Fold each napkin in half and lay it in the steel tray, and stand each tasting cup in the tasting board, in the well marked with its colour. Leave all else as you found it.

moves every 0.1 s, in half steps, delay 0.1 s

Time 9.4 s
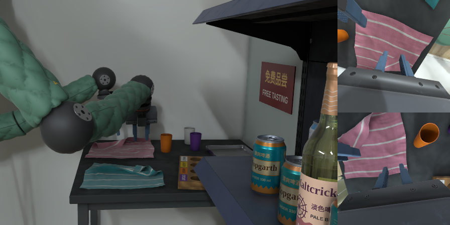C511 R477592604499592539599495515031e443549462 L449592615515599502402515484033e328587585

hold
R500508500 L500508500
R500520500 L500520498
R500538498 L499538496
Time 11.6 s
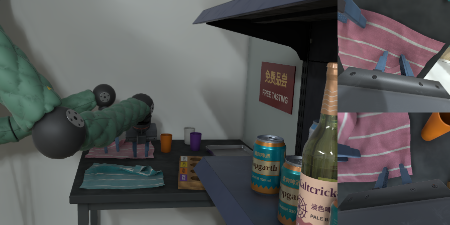C511 R477607604498592540599496515032e440553463 L449608614514599502402514484033e323587584

L492494513
R498504500 L487494523504500501500
L484496532506500501500
L481498536508498501500
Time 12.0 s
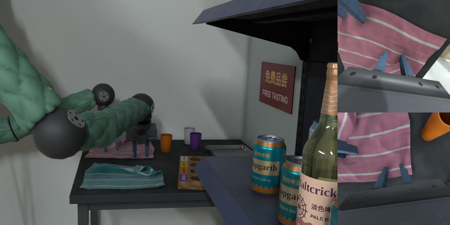C511 R477607604498592539599496515032e440553463 L447607617514599504402515484033e322588586

L481498538508498501500
L481496540506500501500e492500531
L481496540506500501500
L479498538508500501500
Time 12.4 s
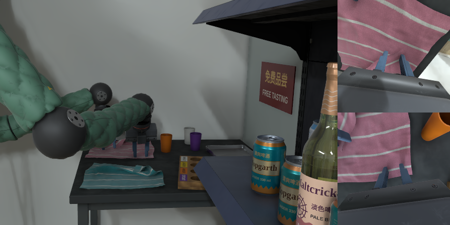C511 R477607604498592539599496515031e440553463 L444607625514599509402515484033e319588591

L482498534508500501500
L487498525
L492498517
L495498507502500500500
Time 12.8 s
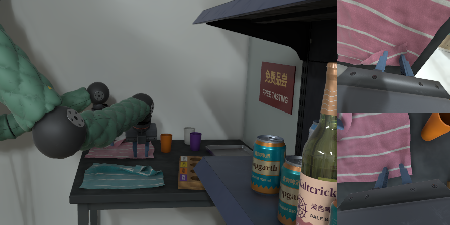C511 R477607604498592539599496515031e440553462 L441607632513598514402515485033e316588595

hold
hold
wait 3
L500498498
hold
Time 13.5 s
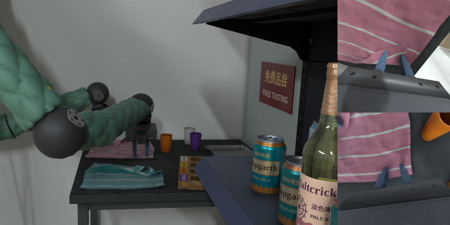C511 R477607604498592539599496515031e440553463 L440607634513598515402515485033e315588595

hold
hold
L504490501498500500496
L512480500494500499489
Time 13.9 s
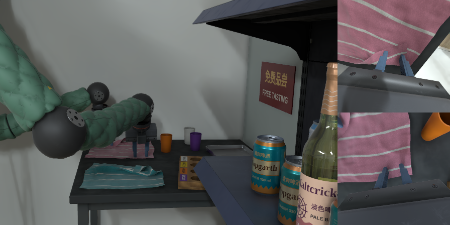C511 R477607604498592539599496515031e440553463 L440607633513598515402515485033e315588595

L530470500490500501500
L548466500488500502493
L564476504488500502500e589496517
L570494507490500503497
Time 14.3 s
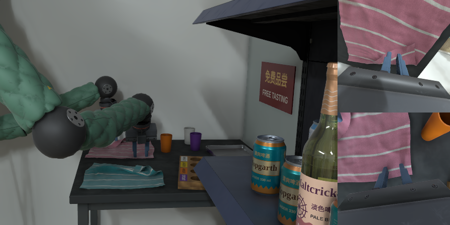C511 R477607604498592539599496515031e440553463 L447601633512599508402513484015e325588595

L560514508492500503500
L544528506
L524528503498500500500
L508520503
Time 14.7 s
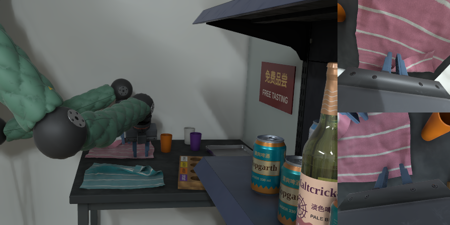C511 R477607604498592539599496515032e440553462 L461605635510600502402510483012e339586598

L495510507502500500500
L486502512504500501500
L475498521508500501500
L466498530510500501500
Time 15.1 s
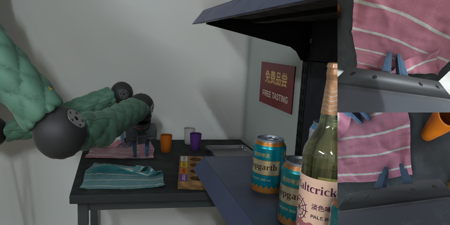C511 R477607604498592539599496515031e440553462 L460607637509600504402510484012e339586599

L459498533512500502500
L459496533512500502500
L458496531510500501500e468502526
L454496528510500501500
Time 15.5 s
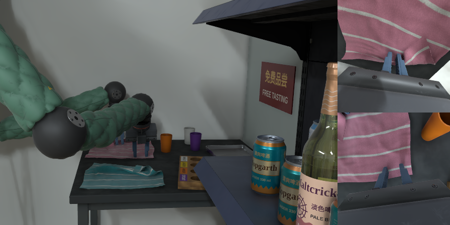C511 R477607604498592539599496515031e440553462 L451607644508599512402510484012e331587602

L453498524510500501500
L451498518508498501500
L448498513506498501500
L448498509506500501500
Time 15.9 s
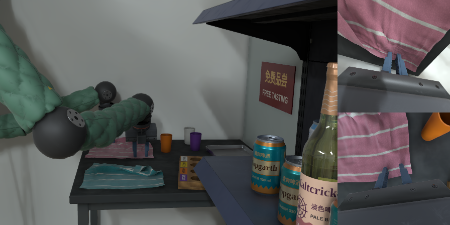C511 R477607604498592539599496515031e440553462 L441607649507598518402510484012e321588605

L450498510506500501500
L455496508506500501500e464498510
L465498506e474498511
L477498503
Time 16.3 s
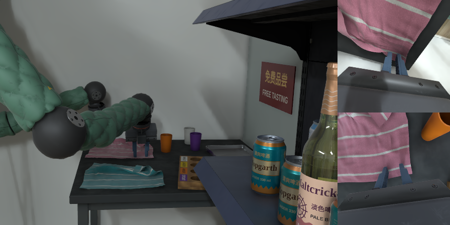C511 R477607604498592539599496515031e440553462 L431607651507597522402510485012e311587606

L488498500
L496498499
hold
hold
L500488498
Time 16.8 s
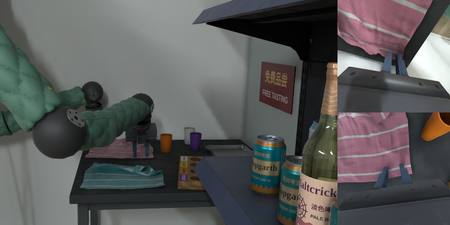C511 R477607604498592539599496515032e440553462 L429607651507597522402510485012e308587606

L506480497
L519470492498500500500
L532464486494500501500
L551474476492500501500
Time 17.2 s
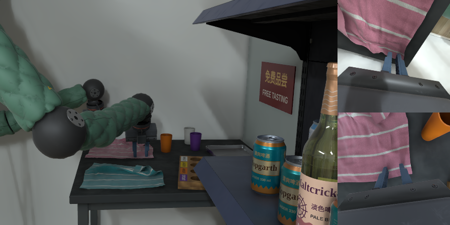C511 R477607604498592539599496515031e440553462 L430605651507597522402510485012e311587606

L566490470490500501500
L575498469490500501500e586496493
L572502471490500503500e581494496
L555516477492500503500
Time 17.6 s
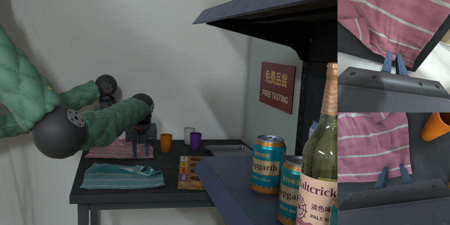C511 R477607604498592539599496515032e440553463 L442601646506599516402509484012e326587604

L537530483
L517528490498500502500
L508518497
L506508503500500500500
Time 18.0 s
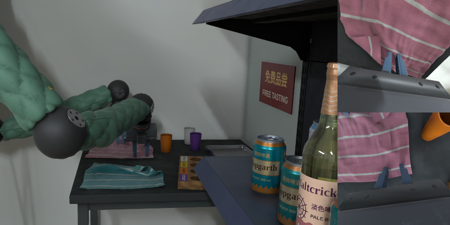C511 R477607604498592539599496515031e440553462 L454606641503599511401505484012e335587603

L507502509502500500500
L514496520504500501500
L520496529506500501500
L526498534506500501500
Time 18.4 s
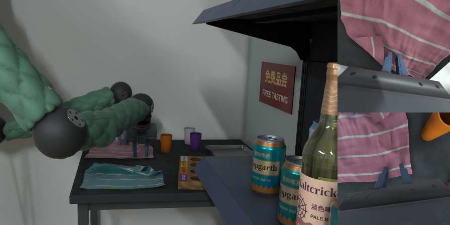C511 R477607604498592539599496515031e440553462 L456607643503599512401505484012e337586604

L528496534506500501500
L530496532506500501500
L531496528506500499500
L533498524e539490527
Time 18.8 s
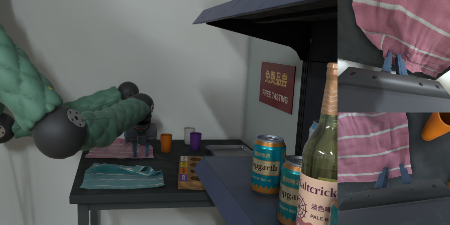C511 R477607604498592539599496515032e440553462 L463607651502599517401505484012e344585609

L538496521504500501500
L538496517
L535498509502500500500
L526496505
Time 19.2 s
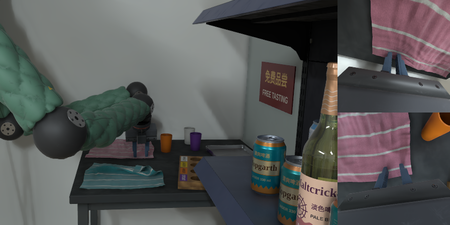C511 R477607604498592539599496515032e440553462 L471607655501598519401505484012e351583613

L516496504
hold
L500498500
hold
